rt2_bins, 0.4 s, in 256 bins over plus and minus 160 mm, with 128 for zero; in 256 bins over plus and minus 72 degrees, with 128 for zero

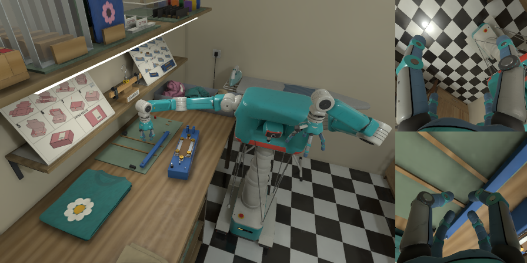R 329 -698 917, -1 0 -100, 17 98 0, 35, tips 0 -24 123, 24 0 123, 0 24 123, -24 0 123. L 399 132 1164, 1 0 -100, 0 -100 0, 126, tips 0 73 123, 73 0 123, 0 -73 123, -73 0 123. Base. Camera 1296 -76 1773, -78 -24 -58, -33 94 4

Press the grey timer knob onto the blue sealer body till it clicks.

0 82 100 117 125 128 127 183 128 128 128 128 128 128 128 128 128 128 128 128 128 128 128 128 128 128 0 128 128 128 128 128 128 128 128 128 128 128 128 128 128 128
